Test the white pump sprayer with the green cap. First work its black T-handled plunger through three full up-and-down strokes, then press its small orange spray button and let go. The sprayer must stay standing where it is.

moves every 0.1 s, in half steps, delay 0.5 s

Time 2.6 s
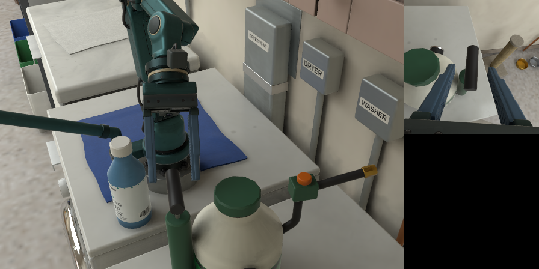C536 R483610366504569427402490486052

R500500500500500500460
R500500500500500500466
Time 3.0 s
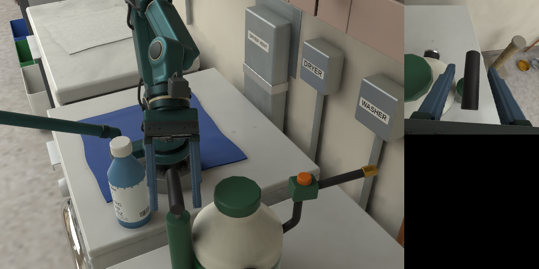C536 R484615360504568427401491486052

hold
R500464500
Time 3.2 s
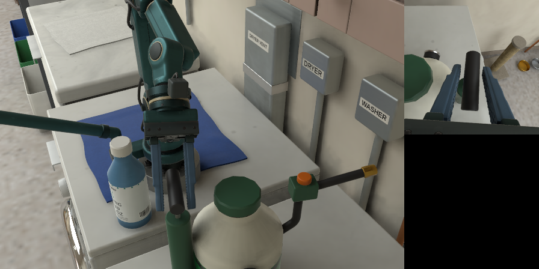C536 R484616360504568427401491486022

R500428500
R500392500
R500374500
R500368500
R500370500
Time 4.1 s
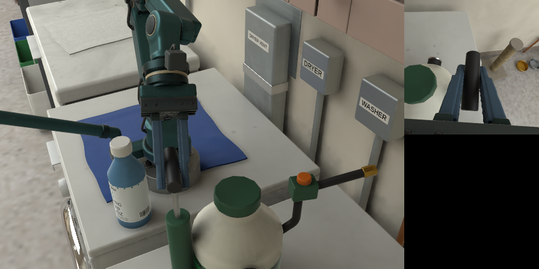C536 R483602360504569428401491486021

R500600500
R500628500
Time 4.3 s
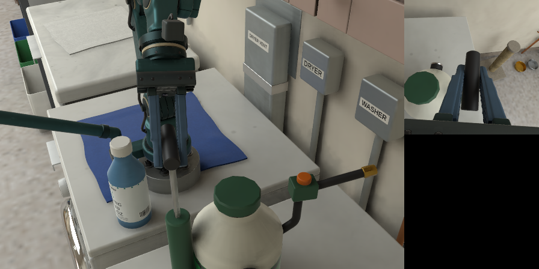C536 R483592360504569428401491486021

R500644500
R500648500
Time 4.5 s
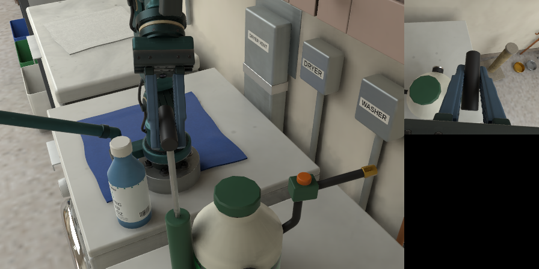C536 R483586360504569428401491486021

R500618502
hold
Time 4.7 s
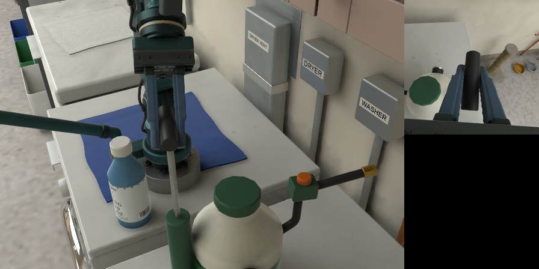C536 R483588360504568427401491486021

R500506502
R500450502
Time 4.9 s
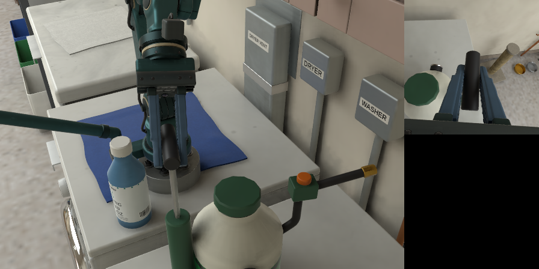C536 R483597360504567426401490486021

R500404502
R500372502
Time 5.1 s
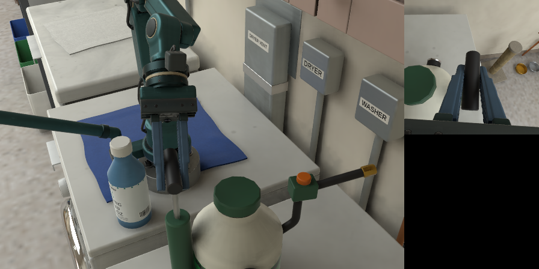C536 R483608359504567426402490486021

R502358500
R502358500
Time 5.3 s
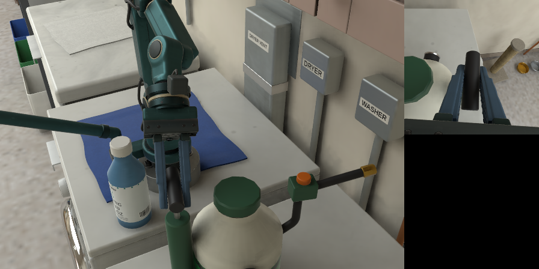C536 R483615359504567426402490486021

R502384500
R502426500
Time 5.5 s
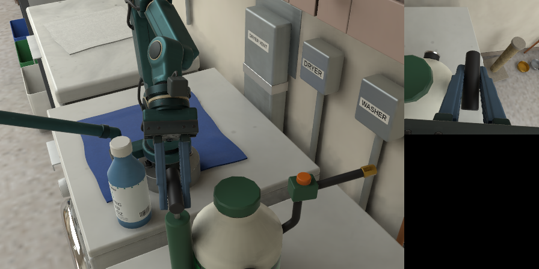C536 R483614360504568427401491486021

R502488500
R502546500
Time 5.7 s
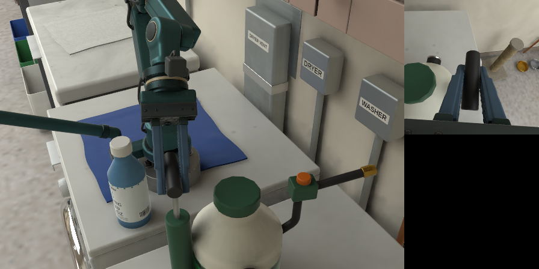C536 R483605360504569427401491486021

R502592500
R500626500
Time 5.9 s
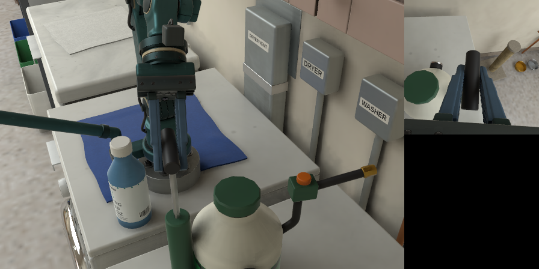C536 R483594360504569428401491486021

R500648500
R500656500502502500500
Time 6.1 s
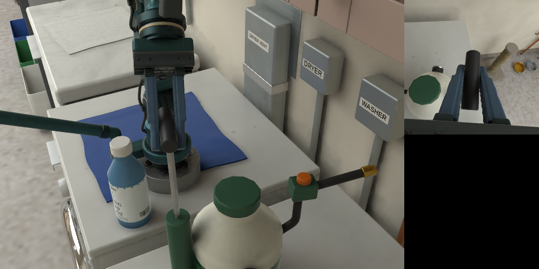C536 R483586360504569428401491486021

R500632502504502499500
R503590504
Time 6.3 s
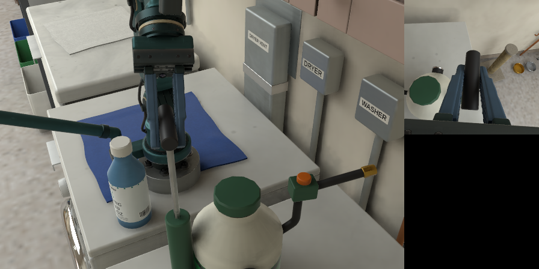C536 R483587360504568427401490486021

R500526502
R500466502
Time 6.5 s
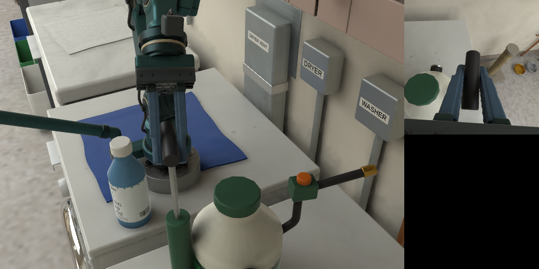C536 R483595360504567426401490486021

R500414502
R500376500
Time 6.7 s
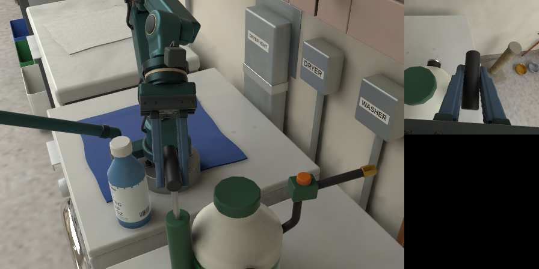C536 R483607359504566425402490486021

R502360500
R502358500
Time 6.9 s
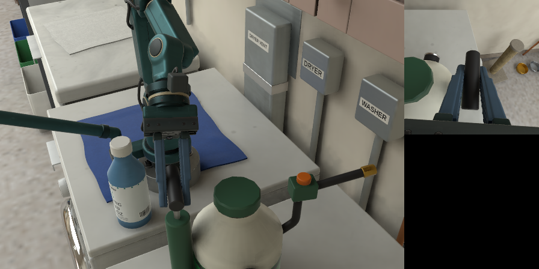C536 R483615359504566425402490486021

R502376500
R502416500
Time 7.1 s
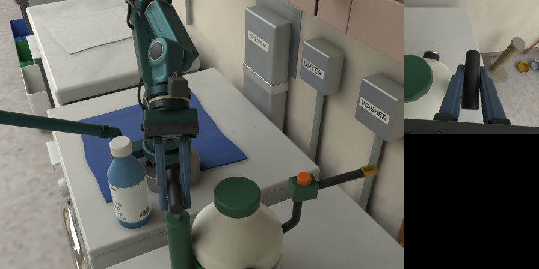C536 R483614360504567426401490486021

R502468500498500498500
R502530500
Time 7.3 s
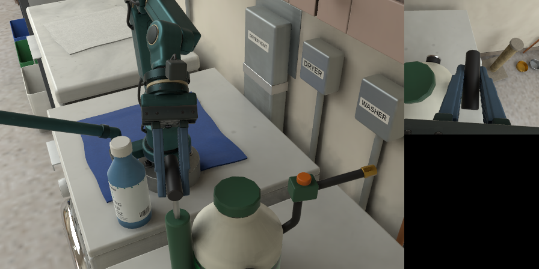C536 R483606360504568427401491486021

R502578500
R500618498
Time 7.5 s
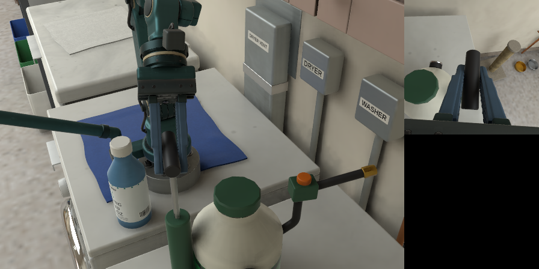C536 R483595360504569428401490486021

R500644498
R500660498
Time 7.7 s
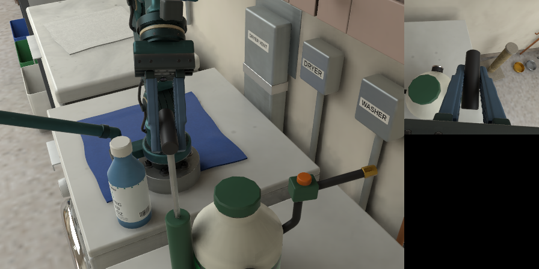C536 R483587360503569428401490486021

R500650502
R503610504
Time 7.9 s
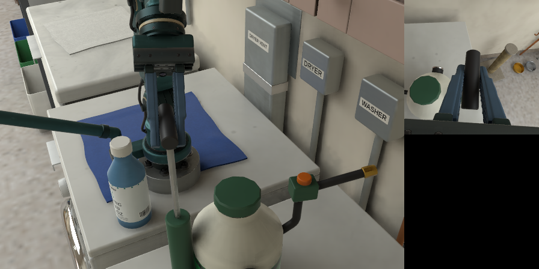C536 R483587360504568427401490486021

hold
hold
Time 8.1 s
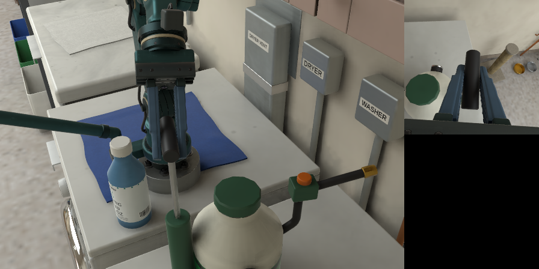C536 R483593360504567426401490486021

hold
hold
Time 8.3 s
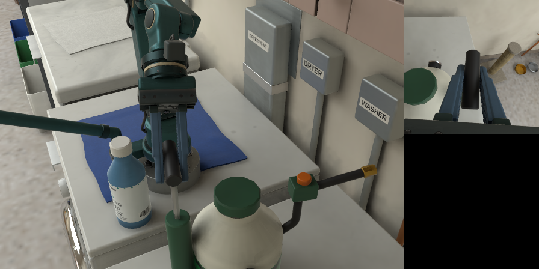C536 R483604359504566425401490486021

R500504500
R500496500504500499531
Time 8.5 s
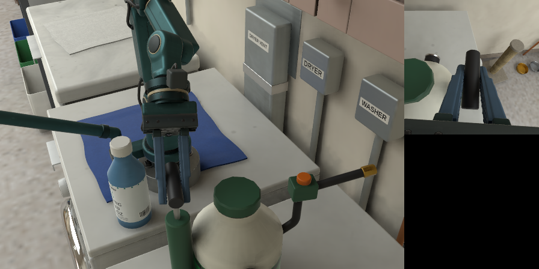C536 R483613360504566425401490486021

R500492500
hold
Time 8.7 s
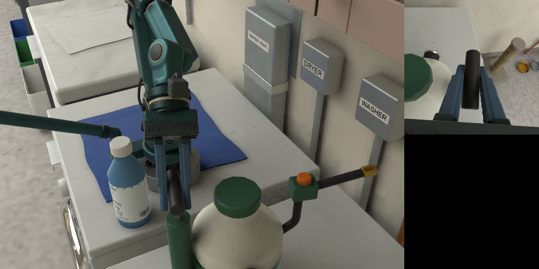C536 R483616360504567426401491486021

hold
R500494502
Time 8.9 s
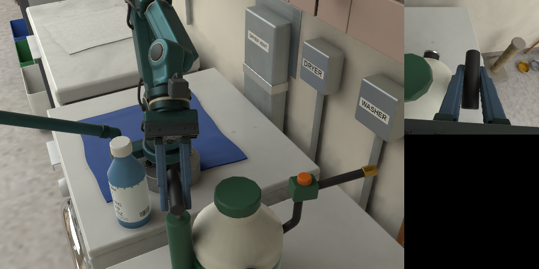C536 R484616360504567426401491486021

R500480516
R499460534
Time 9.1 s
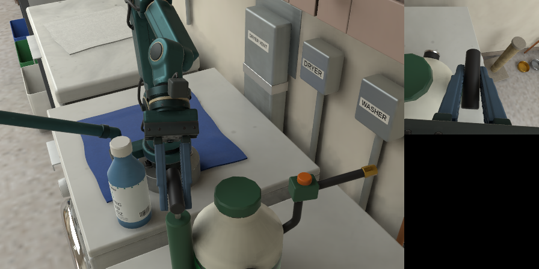C536 R483616360504568427401491486036

R498436559500496500500
R502422574500490498500
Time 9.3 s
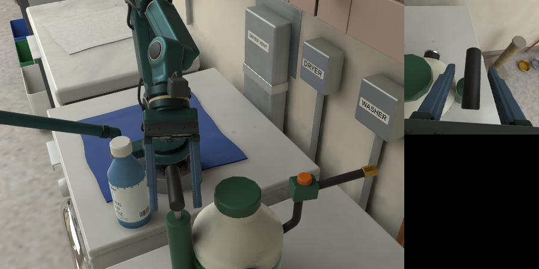C536 R484615360504568427401491486052

R525420581499484496500
R553432580501478494500
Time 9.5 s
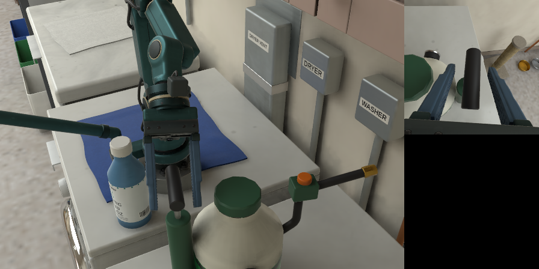C536 R484615360504568427401491486052

R587462561501474492500
R612492539501474492460
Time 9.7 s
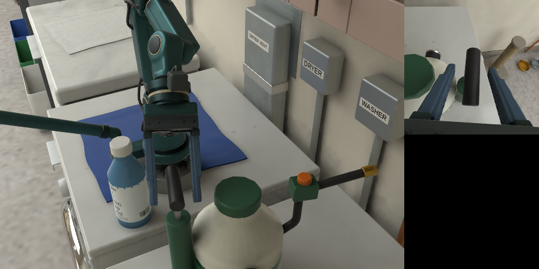C536 R484612362504568427401491486052

R628514521499472492460
R637524514499472492460
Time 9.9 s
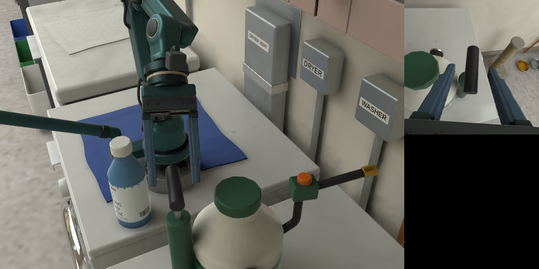C536 R483607367506568427402491484052

R641528511497472492481
R639526512497472490500
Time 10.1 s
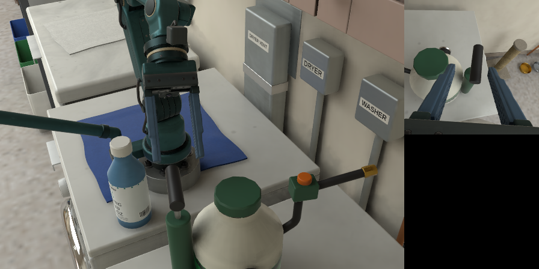C536 R486600373510568427402492479052

R622524510497476492500
R598520509499480492500
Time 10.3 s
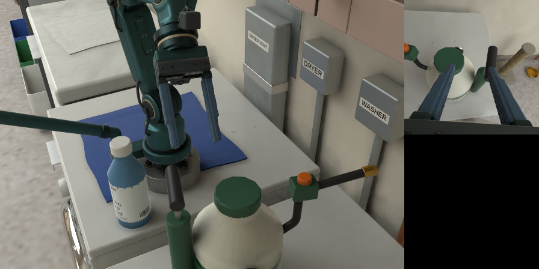C536 R494599377517567428404495472050

R563512506
R535506503499492496500
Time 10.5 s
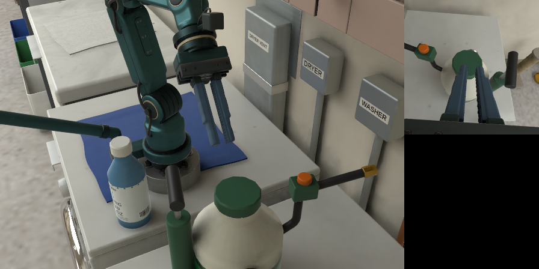C536 R505600378523567429406496465011

hold
R504502501
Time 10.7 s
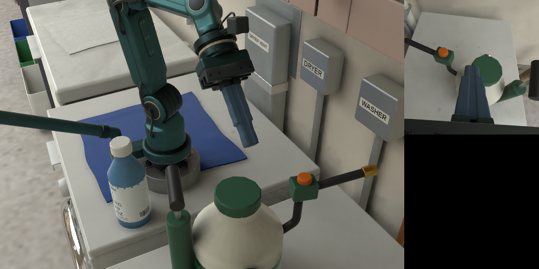C536 R516602379529566430409497459000

hold
hold
